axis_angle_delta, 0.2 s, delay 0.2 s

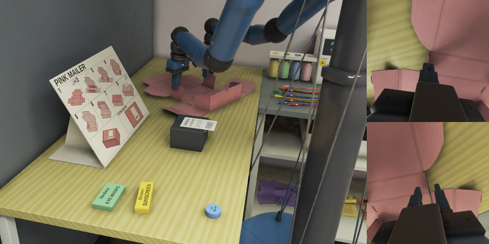R 637 -97 71, 3 1 -100, 23 -97 0, 32. L 585 122 64, 9 2 -100, 23 -97 0, 2. Base. Camera -668 979 617, 73 -53 -43, -57 -82 3

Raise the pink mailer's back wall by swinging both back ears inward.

right position: -2.3 -0.3 0.5; rotation: -0.28 0.96 0.00 1.8; gripper: 2.4
left position: -3.6 -0.8 0.9; rotation: 0.24 -0.97 0.01 30.3; gripper: 0.0
base: 0.0 0.0 0.0
